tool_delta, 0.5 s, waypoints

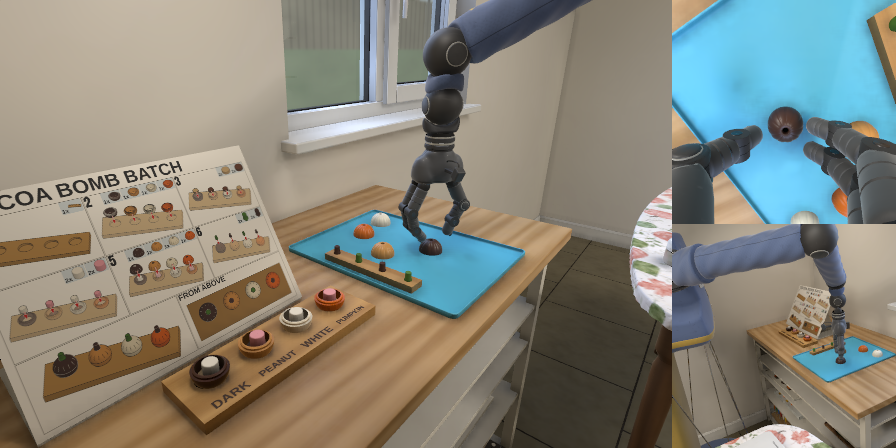R 209 356 856, 0 100 0, -96 0 -26, 48, tips 0 -36 177, 15 34 178, -15 34 178. Base. Camera 415, -1 37 93, 100 1 0

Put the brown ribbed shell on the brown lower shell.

R500501530500500500490t500505500i500495500m500495500 B500500500
